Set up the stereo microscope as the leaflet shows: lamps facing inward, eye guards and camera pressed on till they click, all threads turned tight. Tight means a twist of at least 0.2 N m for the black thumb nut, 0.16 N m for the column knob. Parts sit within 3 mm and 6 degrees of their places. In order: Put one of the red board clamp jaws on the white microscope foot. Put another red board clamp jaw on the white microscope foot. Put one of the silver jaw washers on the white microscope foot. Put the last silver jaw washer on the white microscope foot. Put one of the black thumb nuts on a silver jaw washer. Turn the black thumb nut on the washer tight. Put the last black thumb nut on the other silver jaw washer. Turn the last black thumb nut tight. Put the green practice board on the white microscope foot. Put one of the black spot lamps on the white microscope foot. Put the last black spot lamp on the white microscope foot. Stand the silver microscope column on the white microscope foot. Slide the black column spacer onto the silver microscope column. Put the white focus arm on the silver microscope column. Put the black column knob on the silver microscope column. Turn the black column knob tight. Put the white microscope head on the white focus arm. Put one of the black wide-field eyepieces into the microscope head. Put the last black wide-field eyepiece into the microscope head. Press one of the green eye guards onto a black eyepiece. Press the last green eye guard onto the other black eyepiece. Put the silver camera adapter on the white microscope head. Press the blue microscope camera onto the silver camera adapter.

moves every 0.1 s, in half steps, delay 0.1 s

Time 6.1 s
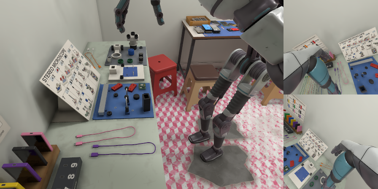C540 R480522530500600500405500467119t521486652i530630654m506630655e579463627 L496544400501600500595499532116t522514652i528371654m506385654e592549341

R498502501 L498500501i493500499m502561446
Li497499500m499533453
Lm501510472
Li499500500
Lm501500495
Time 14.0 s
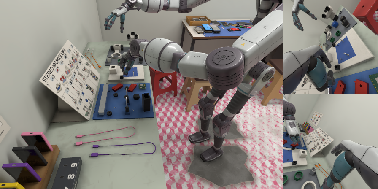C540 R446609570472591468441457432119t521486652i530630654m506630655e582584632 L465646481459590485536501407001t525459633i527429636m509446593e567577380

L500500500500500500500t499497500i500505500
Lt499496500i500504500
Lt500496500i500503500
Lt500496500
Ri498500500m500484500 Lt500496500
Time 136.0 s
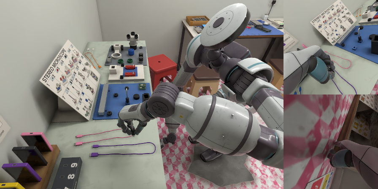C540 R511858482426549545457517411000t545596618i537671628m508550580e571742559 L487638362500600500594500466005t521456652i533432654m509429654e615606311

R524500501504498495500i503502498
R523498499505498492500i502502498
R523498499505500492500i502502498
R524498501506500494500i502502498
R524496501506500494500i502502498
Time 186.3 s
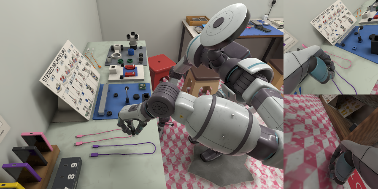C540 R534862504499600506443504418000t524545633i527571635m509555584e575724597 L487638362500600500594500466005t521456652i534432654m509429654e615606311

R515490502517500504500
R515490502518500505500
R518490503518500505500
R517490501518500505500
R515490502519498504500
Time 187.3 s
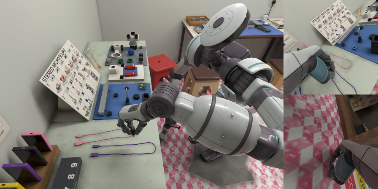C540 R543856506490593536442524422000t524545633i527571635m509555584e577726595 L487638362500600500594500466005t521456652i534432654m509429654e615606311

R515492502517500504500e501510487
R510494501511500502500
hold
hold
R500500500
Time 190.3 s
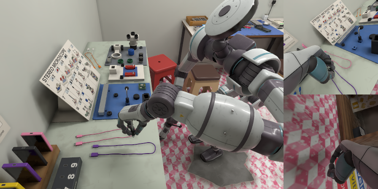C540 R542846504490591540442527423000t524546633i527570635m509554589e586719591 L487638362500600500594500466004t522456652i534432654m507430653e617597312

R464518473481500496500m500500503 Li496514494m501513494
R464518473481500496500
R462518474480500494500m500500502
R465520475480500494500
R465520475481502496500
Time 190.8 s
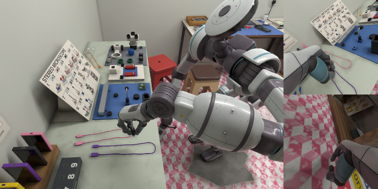C540 R532851496494597524443516420006t524539633i526577635m509554592e581720587 L487638362500600500594500466005t522456653i533432654m509430653e617597312

R465520475481502496500
R465520475481500496500
R464520473481500496500 Lt502477491i497513494m499512493
R465520475480500494500
R466518477482500495500
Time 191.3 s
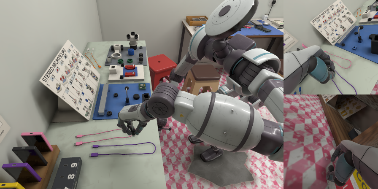C540 R523857488498600507442505418006t524539633i526577635m509554593e575722581 L487638362500600500594500466005t522456652i533432654m509430653e617597312

R479510485489500498500
hold
R500500500
hold
hold
Re482494502
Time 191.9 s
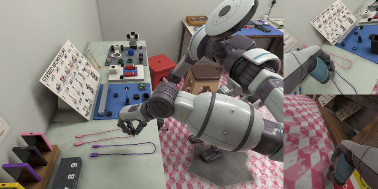C540 R520858485500600501443500418006t524539633i526577635m509554593e570722577 L487638362500600500594500466005t522456652i533431654m509429653e617597312

Re469488503
Re465488501 Lt501478492
Re467488500
Re464486499
Re463486498
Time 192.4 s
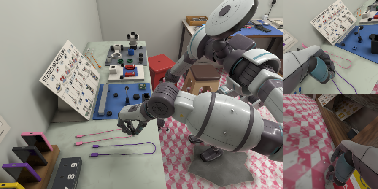C540 R520858485499600501442500418006t524539633i526577635m509554593e563720578 L487638362500600500594500466005t522456652i533431654m509429653e617597312

R500500500e462486496
Re461486494
R500500500e460484493
Re457484492
Re455482489
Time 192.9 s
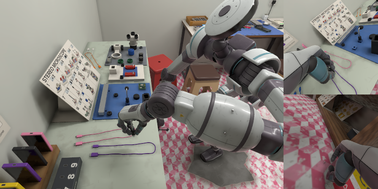C540 R520858485499600500442500418006t524539633i526577635m509554593e552716576 L487638362500600500594500466005t522456652i533431654m509429653e617597312

R506500501501508497500e471488492
R509498499499524498500
R516498499500534500500e525512503
R516498499501536502500
R512498497501536502500
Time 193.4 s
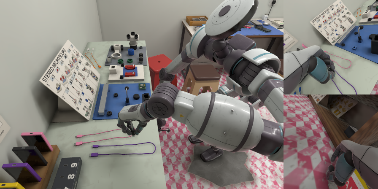C540 R522858485500600500429500430006t524539633i526577635m509554593e553716576 L487638362500600500594500466005t522456652i533431654m509429653e617597312

R517500496500538500500
R515500498500538500500
R515500498501536502500e535520492
R512498497501536502500e531520490
R513500499503538501500e534520486
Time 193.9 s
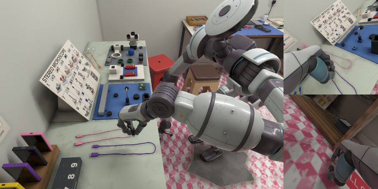C540 R525858485500600500410500457006t524539633i526577635m509554593e562721575 L487638362500600500594500466005t522456652i533431654m509429653e617597312

R511500498503538501500e536520482
R508500497501536502500e534520478
R503502498501536502500e531520478 Lt500478492m499512494
R503504498500536500500
R502504496502536499500
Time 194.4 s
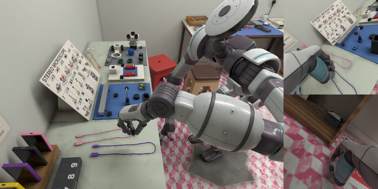C540 R527858484500600500401500487006t524539633i526577635m509554593e569725571 L487638362500600500594500466005t522456652i533432654m509429653e617597312

R502502496503536501500
R500502496501538502500e525516465 Lt500485495i498510497m500509496
R501502497501538502500 Lt499486496i498509497
R501502497503536501500 Lt499486495
R502502496502536499500
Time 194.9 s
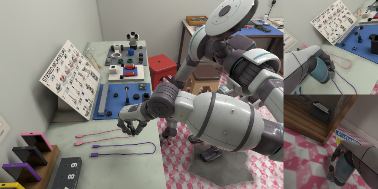C540 R528858484500600500403500524006t524539633i526577635m509554593e577730561 L487638362500600500594500466006t521457653i534432654m509429653e617597312

R500502496500538500500
R501504497501536502500e515514460
R501504497503536501500
R498502497502536499500
R502502496502536499500
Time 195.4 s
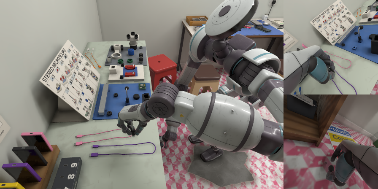C540 R527859483500600500415500552006t524539633i526577635m509554593e581733554 L487638362500600500594500466006t521457652i534432654m509429653e617597312

R500502496501536502500
R501502497501538502500
R501502497502538499500e504506457
R501502497502532499500
R498500497502524499500
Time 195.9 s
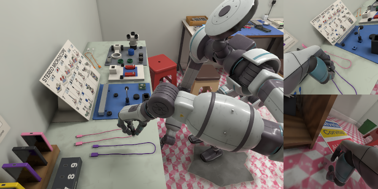C540 R528860482501600500440501580006t524539633i526577635m509554593e585736541 L487638362500600500594500466006t521457652i534432654m509429653e617597312

R501500497500514500500 Lt501485495
hold
hold
hold
hold
R492508498
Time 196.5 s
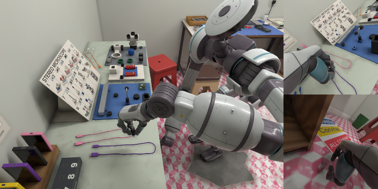C540 R528860482500600500447500585006t524539633i526577635m509554593e585736539 L487638362500600500594500466006t521457652i534432654m509429653e617597312

R485514495
R482516495501500502500
R488516496
R492516498
R496514498
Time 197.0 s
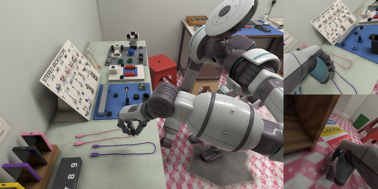C540 R525863481500600500447500585006t524539633i526577635m509554593e583736534 L487638362500600500594500466006t521457652i534432654m509429653e617597312

R499514498
R500512500
R501508502
hold
hold
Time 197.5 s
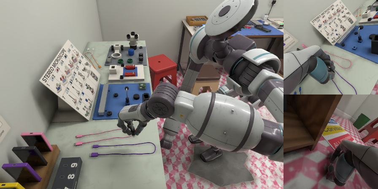C540 R524866481500600500447500585006t524539633i526577635m509554593e582736531 L487638362500600500594500466006t521457652i534432654m509429653e617597312

Rt500504500i500497500
R503502501t500505500i500496500
Ri501496500
Rt500503500i501496500
Rt500502500i500496500
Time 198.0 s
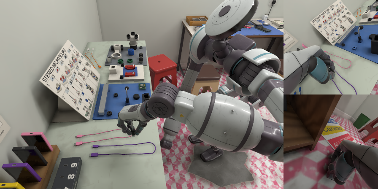C540 R525866481500600500447500585000t524544633i527574635m509554593e583736531 L487638362500600500594500466006t521457652i534432654m509429653e617597312

Rt500503500i500496501
Rt500503500i500496501
R500502500t500504500i501496501
Rt500504500i501495500
Rt500504500
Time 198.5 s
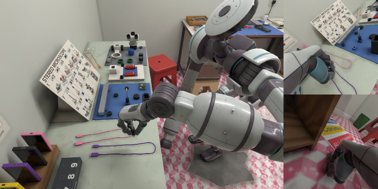C540 R524866481499600500447499585000t524548633i528568635m509554593e583736531 L487638362500600500594500466006t521457652i534432654m509429653e617597312

Rt500500499i500499499
Rt500501498i500498498m500500498
Rt501503497i501496497m500499496
Ri501496498
Rt501503499m500500496
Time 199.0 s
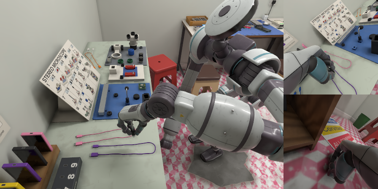C540 R525867481500600500447500585000t524549632i528567634m509554590e583736531 L487638362500600500594500466006t521457652i534432654m509429653e617597312

Ri500497499m500500496
Rm500500496
Rm500500496
R500500500m500500496
R500494500
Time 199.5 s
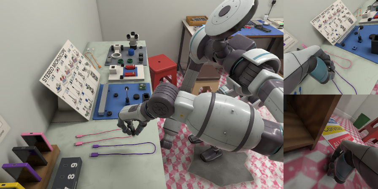C540 R524866481500600500447500585000t524549632i528567634m509554583e583736531 L487638362500600500594500466006t521457652i534432654m509429653e617597312

R501486502502498499500m500501497
R503482505503490498500
R506482510504480495500
R510486512506472494500m500501498e495496544
R511490514507466493500e491494546 Lt502484495i498509496m500508496
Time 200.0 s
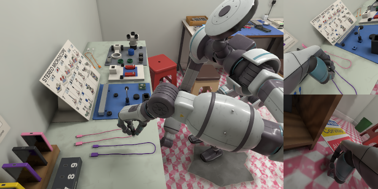C540 R526862483502600504436499577000t524549632i528567634m509555580e583736539 L487638362500600500594500466006t521457652i534432654m509429653e617597312

R514492515507464493500e493494545
R514490517507464493500e494492546
R512490516507464493500e491492546
R512490516507466493500e490490544
R514492515507466493500e489490543
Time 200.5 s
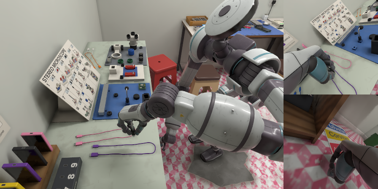C540 R530860487506599513415498552000t524549632i528567634m509556578e581734550 L487638362500600500594500466006t521457652i534432654m509429653e617597312

R514490515507464493500
R514492515506464491500
R512490516506466491500
R512490516507466493500
R514490515507464493500
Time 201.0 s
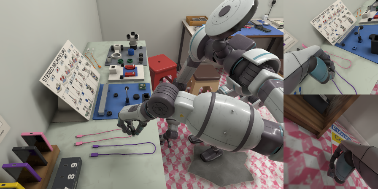C540 R533857491507597521403502525000t524549632i528567634m509556578e578731559 L487638362500600500594500466006t521457652i534432654m509429653e617597312

R514492517507464493500e477482538
R514492515506466491500e473482536
R512490516506466491500e477482534
R514490515507464493500e479482535
R514490515507464493500e478480533
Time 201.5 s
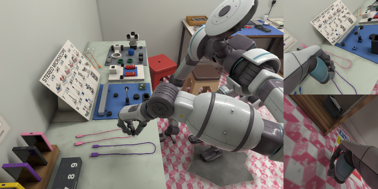C540 R537855496505595530401508493000t524549632i528567634m509556578e573727569 L487638362500600500594500466006t521457652i534432654m509429653e617597312

R515492516507466493500e477480531
R514490515506466491500
R515492516508466490500
R515490516507464493500
R515490516507464493500
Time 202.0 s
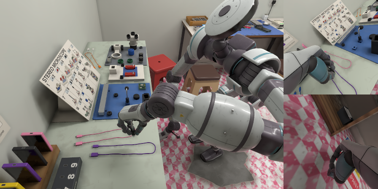C540 R540852500500592538409516462000t524549632i528567634m509556578e567722576 L487638362500600500594500466006t521457652i534432654m509429653e617597312

R514490517507466493500
R514492515506466491500e471478521
R515492516508466490500e468476520
R514490517509466492500e470478519
R515490516507464493500e474478519
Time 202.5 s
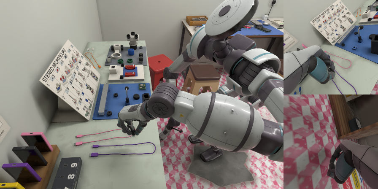C540 R544849504492590544427525436000t524549632i528567634m509556578e561716583 L487638362500600500594500466006t521457652i534432654m509429653e617597312

R514492515506466491500e475478516
R508494509503480493500e482486509
hold
R500500500
hold
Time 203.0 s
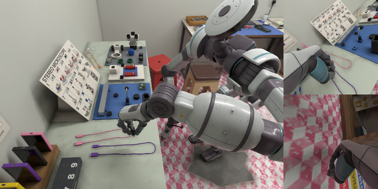C540 R546848507487588545441530425000t524549632i528567634m509556578e556712586 L487638362500600500594500466006t521457652i534432654m509429653e617597312

hold
L500500500
R500496500e514500503
R500492500e522498505
R499490498e525496505 L500500500
R499488498e525494505 Le501490502
R500486500e524490504 Le501488502
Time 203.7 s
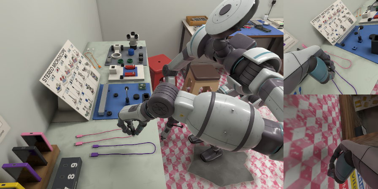C540 R546846507488588545441530425000t524549632i528567634m509556578e561711587 L487638362500600500594500466006t521457652i534432654m509429653e617596312

R498482501501500502500e521486503 L500500500e501486502
R498480501e521484503 Le501484502
R500478500e521482503 L500502500e501482502
R500476500e521480503 Lt503484495e501480502
R500472500e521476503 Le502478503
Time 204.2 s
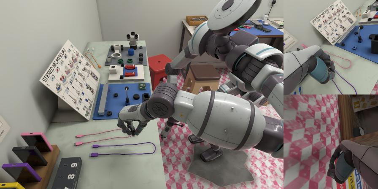C540 R546841507488588546441530425000t524549632i528567634m509556578e565708588 L487638362500600500594500466006t521457652i534432654m509429653e617592312

R500470500e521474503 Le502476503
R499468498e521472503 Le502474503
R500468500e523470502 Le502474503
R500464500e520466501 Lt502482494i497510496e502472503
R500464500e520466501 Lm499509496e499470503
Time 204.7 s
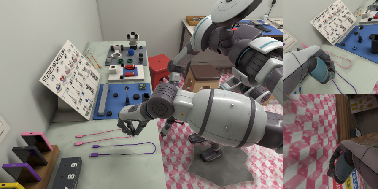C540 R546833507487588546441530425000t524549632i528567634m509556578e571701589 L487638361500600500594500466006t522457652i534432654m509429653e618586313

R500462500e520466501 Lt503481494e499470503
R500460500e518464503 Le499470503
R500458500e518462503 Li497511496m499510496e499470503
R500456500e518462503 Lt503480493e499470503
R500456500e518462503 Li497512495m500510495e499470503
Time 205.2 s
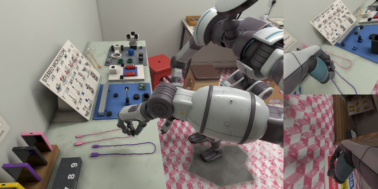C540 R545823507487588545441530425000t524549632i528567634m509556578e576691589 L487639362500600500594500466005t522456652i534432654m508429654e618578314

R499456498e517462504 Lt503479493m500510495e499470503
R502454499e517462504 L500502500t503479492e498470504
R500452500e517462504 Le498470504
R500452500e517460504 Lt503478492i497513495m500511495e498470504
R500454500e515460505 Le498470504
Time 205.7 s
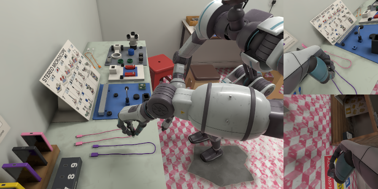C540 R545810507487588545441530425000t524549632i528567634m509556578e580681591 L487639362500600500594500466005t522456652i533431654m508430654e618570315

R498454501e514462503 Lt502477491i497514494m500511494e495470503
R498456501e514462503 Le495472503
R500458500e513462501 Le495470503
R500460500e512462500 Le496470505
R497458499e512462500 Le496470505
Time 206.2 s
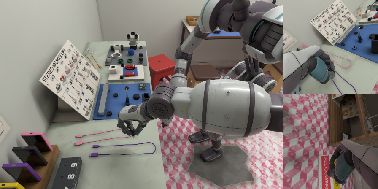C540 R545797507487588545441530425000t524549632i528567634m509556578e585669591 L487639362500600500594500466005t522456652i533432654m509429654e616560316

R500458500e514462500 Le494470506
R500456500e514462500 Le494470506
R498458501e512460500 Le493470507
R500458500e513460499 Le493468507
R499458498e512460497 Le493468507
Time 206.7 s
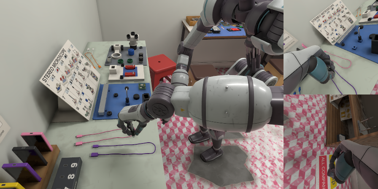C540 R545787507487588545441530425000t524549632i528567634m509556578e587661591 L487639362500600500594500466005t522456652i533432654m509429654e615554317

R499458498e512460497 Le491468508
R497458499e512460497 L500500500e492468510
R500458500e515460498 Le490468511
R499460498e514460496 Le490468511
R500464500e515460493 Le491468513
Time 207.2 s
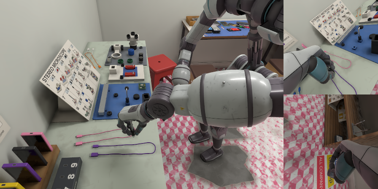C540 R545774507487588545441530425000t524549632i528567634m509556578e591648590 L487639362500600500594500466005t522456652i533432654m509429654e612543320

R500466500e513460491 L500498500e491466515
R500468500e515460490 Le491466515
R500468500e513464491 Le492470517
R501472502e514468496 Le493478514
R501474502e515474498 L502498499e496482512
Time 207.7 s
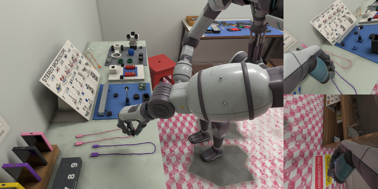C540 R544766507487588545441530425000t524549632i528567634m509556578e595638588 L487639362500600500594500466005t522456652i533432654m509429654e610536324

R502478499e515478498 Le496484512
R500478500e512480497 L499494498e498484511
R502482499e512482497 Le498488511
R502484499e513486499 L500496500
R502486499e513490499
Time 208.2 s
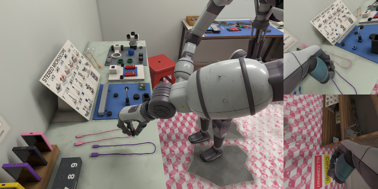C540 R545761507487588546441530425000t524549632i528567634m509556578e598634587 L487639361500600500594500466005t522456652i533432654m509429654e609533327

R501490502e512492500
R501494502e513496499 L499494498
R501496502e512498500 L497494499
R501498502e509500499
R500498500e504500500 L500498500t501477491
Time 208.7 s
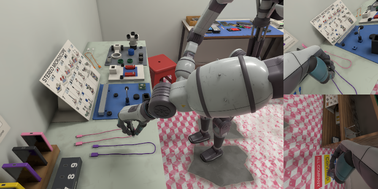C540 R546759507488588545441530425000t524549632i528567634m509556578e602632587 L487638362500600500594500466005t522456652i533432654m509429654e609532328

Re501500502
hold
hold
R497472502
R499444503499502498500
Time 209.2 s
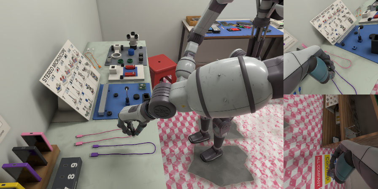C540 R546759507488588545441530425000t524549632i528567634m509556578e602633587 L487639362500600500594500466005t522456652i533432654m509429654e609532328

R500416504497504499500
R500400504497504499500
R500392504497504499500
R500392504497504499500e487464551
R500392504499504498500e484464546
